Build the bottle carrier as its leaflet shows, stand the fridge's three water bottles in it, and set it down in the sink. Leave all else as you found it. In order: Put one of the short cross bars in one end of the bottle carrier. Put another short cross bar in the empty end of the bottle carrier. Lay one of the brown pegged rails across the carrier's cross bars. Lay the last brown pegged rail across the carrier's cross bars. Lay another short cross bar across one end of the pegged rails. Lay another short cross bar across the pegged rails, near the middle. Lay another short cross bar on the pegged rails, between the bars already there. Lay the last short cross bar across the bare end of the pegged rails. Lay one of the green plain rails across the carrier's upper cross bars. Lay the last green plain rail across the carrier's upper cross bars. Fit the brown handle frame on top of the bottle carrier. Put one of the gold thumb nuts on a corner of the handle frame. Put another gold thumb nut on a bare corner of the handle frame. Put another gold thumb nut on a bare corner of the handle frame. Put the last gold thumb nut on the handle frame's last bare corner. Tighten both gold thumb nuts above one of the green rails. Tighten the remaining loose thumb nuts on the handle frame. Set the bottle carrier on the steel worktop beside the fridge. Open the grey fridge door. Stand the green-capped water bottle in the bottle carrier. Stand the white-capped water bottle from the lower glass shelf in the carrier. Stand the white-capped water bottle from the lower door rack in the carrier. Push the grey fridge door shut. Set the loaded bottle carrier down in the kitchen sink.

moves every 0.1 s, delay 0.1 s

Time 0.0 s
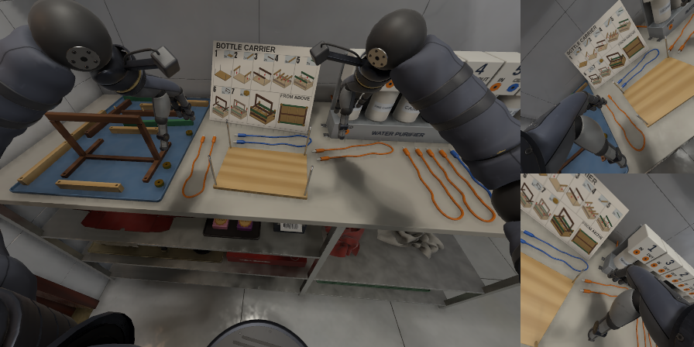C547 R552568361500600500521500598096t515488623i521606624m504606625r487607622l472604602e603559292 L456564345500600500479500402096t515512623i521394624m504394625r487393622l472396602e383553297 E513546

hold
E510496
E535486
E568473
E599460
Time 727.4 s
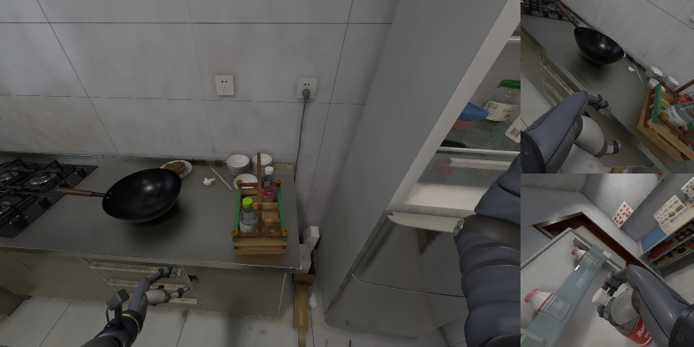C539 R660503284598500482482500402023t514527624i523567625m506564624r490543556l478542550e608583304 L444647311567552554571479432056t515489625i524418626m506417626r490460566l478461559e423629189 E487539

hold
hold
hold
hold
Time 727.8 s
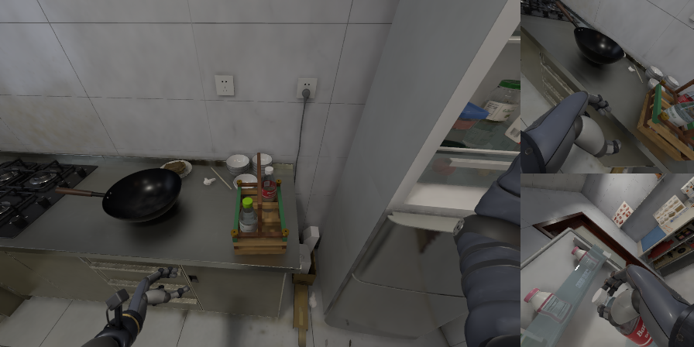C539 R660503284598500482482500402023t514527624i523567625m506564624r490543556l478542550e608583304 L444647311567552554571479432056t515489625i524418626m506417626r490460566l478461559e423629189 E487539

hold
hold
hold
R499499500500497499500
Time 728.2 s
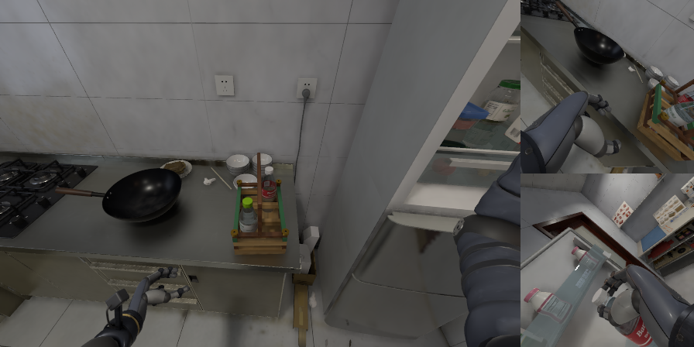C539 R660503284598500482482500402023t514527624i523567625m506564624r490543556l478542550e608583304 L444647311567552554571479432056t515489625i524418626m506417626r490460566l478461559e423629189 E487539

R500501502500494499500
R502503506501489500500
R504504510500483500500
R505506512500478500500e490510503
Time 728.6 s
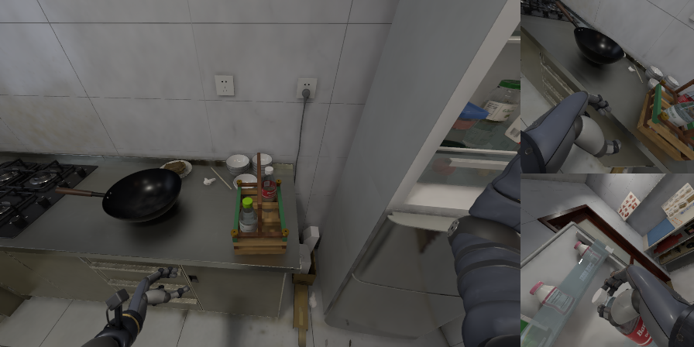C539 R661504286600500494494500400023t514527624i523566625m506564624r490543556l478542550e607584304 L444647311567552554571479432056t515489625i524418626m506417626r490460566l478461559e423629189 E487539

R506508514500475500500e489511503
R507508515500473500500e488510504
R507508515500472500500e489508504
R508508515501473500500e491506504
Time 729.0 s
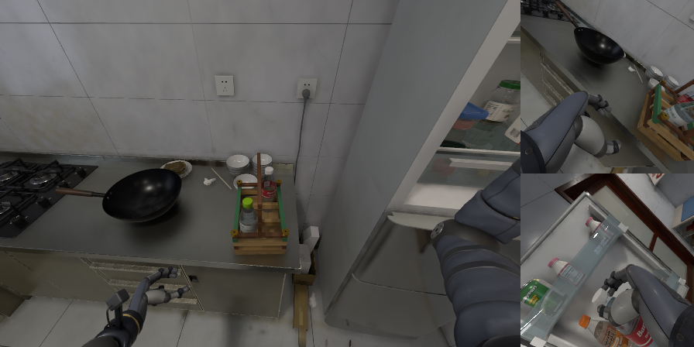C539 R664509294595500531531500405023t515527624i523567625m506564624r490543556l478542550e602589306 L444647311567551554571479432056t515489625i524418626m506417626r490460566l478461559e423629189 E487539

R509508515501473500500e494503503
R509508516500473500500e496501503
R509508516500473500500e499499502
R508508516500472500500e501497502
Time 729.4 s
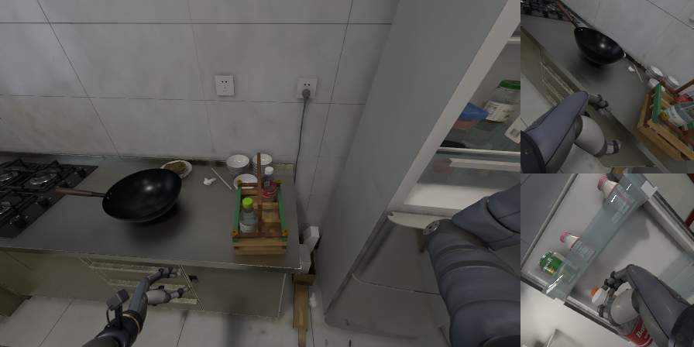C539 R667513302576500565565500424023t515527624i523566625m506564624r490543556l478542550e599591307 L444647311567552554571479432056t515489625i524418626m506417626r490460566l478461559e423629189 E487539

R507508517500472500500e503494501
R503509517500472500500m500495498e504493501
R499510517500472500500e504493501
R490510517501473500500e502494502
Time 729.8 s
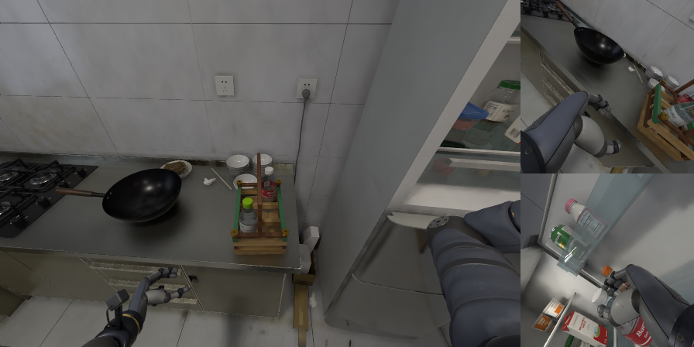C539 R669517311544500590590500456023t515527624i523566625m506564624r490543556l478542550e600589308 L444647311567552554571479432056t515489625i524418626m506417626r490460566l478461559e423629189 E487539

R482511517501473500500
R471513517500473500500
R461513517500473500500
R454514515500475500500
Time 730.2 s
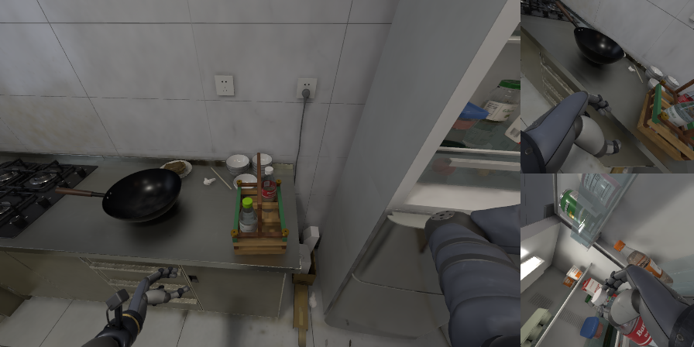C539 R658523319506500600600500494023t514528624i524566625m506564624r490543556l478542550e599587309 L444647311567552554571479432056t515489625i524418626m506417626r490460566l478461559e423629189 E487539

R451514514500477500500
R450514514500478500500e488516499
R450514514500478500500e493527490
R451516514499478500500e493532486
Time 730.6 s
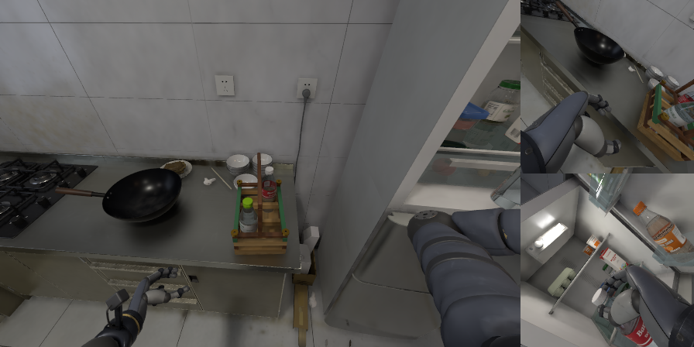C539 R637529325472500596596499528023t515528624i524567625m506564624r490543556l478542550e593590311 L445647311567552554571479432056t515489625i524418626m506417626r490460566l478461559e424629189 E487539

R451517515500479500500e490534483
R450519515500480500500e487538478
R451521516500482501500e485541474
R452523516500484501500e484542468
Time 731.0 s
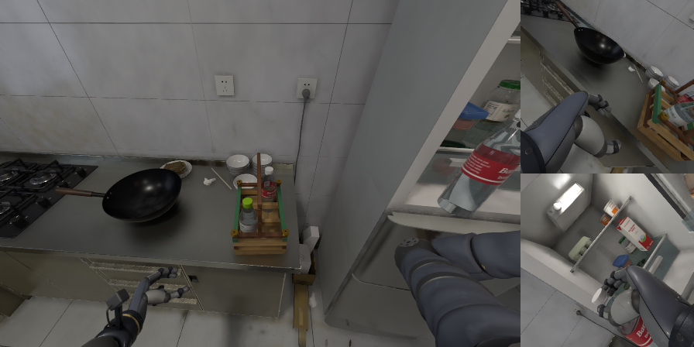C539 R615538330446500584584499554023t515528624i524567625m506564624r490543556l478542550e588605304 L444647311567552554571479432056t515489625i524418626m506417626r490460566l478461559e423629189 E487539

R456523515500486501500e484539466
R473514508500491500500e490523476
R490504502500496500500e497508490
Re501500499
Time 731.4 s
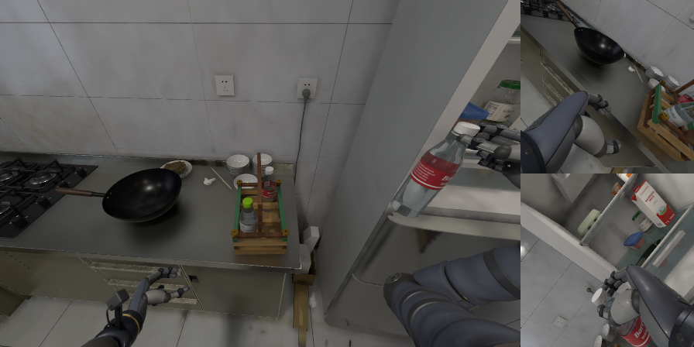C539 R600546335433500574574499567023t515528624i523567625m506564624r490543556l478542550e582620292 L444647311567551554571479432056t515489625i524418626m506417626r490460566l478461559e424629189 E487539

Ri498487496m500496499
hold
hold
hold
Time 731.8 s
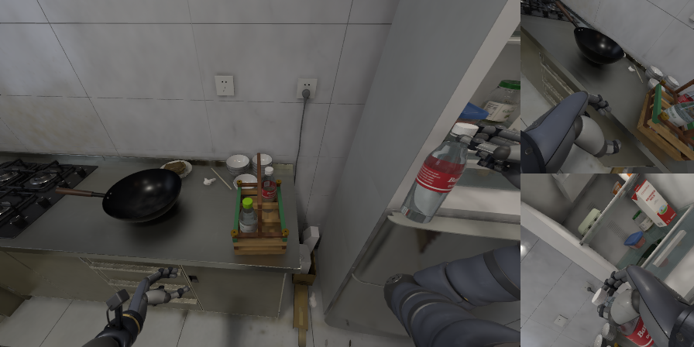C539 R600546335432500574574499568023t515528624i523567625m506564624r490543556l478542550e582620292 L444647311567552554571479432056t515489625i524418626m506417626r490460566l478461559e423629189 E487539

hold
R482511507500496501500e491515484
R464524514500491501500e474525476
R455531516500489500500e462526476
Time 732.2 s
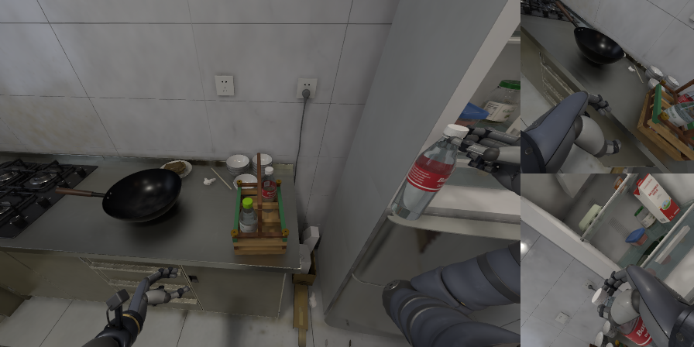C539 R595549337429500571571500571023t514528624i523567625m506564624r490543556l478542550e580622289 L444647311567552554571479432056t515489625i524418626m506417626r490460566l478461559e423629189 E487539

R454529516500489500500e468524469
R454530516500489500500e482523456
R456530516500489500500e494520450
R458530515500490500500e502514452
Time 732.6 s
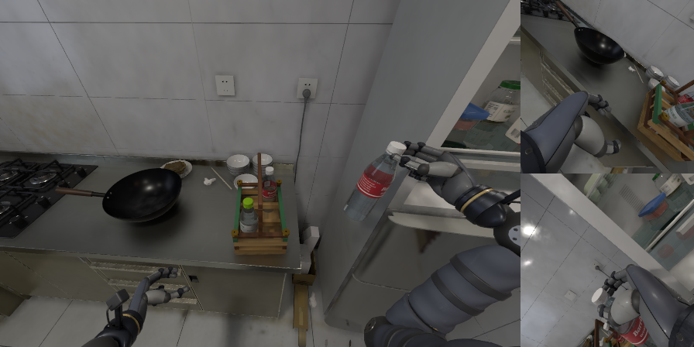C539 R575562344419500558558500581023t514528624i523567625m506564625r490543556l478542550e569632275 L445647311567551554571479432056t515489625i524418626m506417626r490460566l478461559e424629188 E487539

R458530515500490500500e509509456
R457530516500489500500e515504463
R456530517500489501500e521500471
R456530517500490501500e522498480
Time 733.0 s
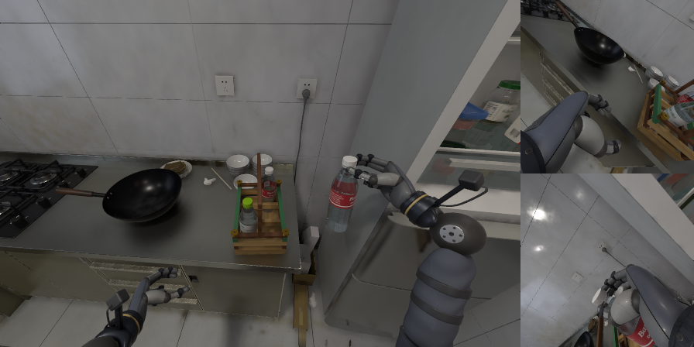C539 R557575350411500545545500589023t515528624i523567625m506564624r490543556l478542550e571637257 L444647311567551554571479432056t515489625i524418626m506417626r490460566l478461559e423629189 E487539

R457530516500490500500e510499493
R458525515500491500500e494501504
R459518515500493500500e494500509
R462511513500496500500e499499510
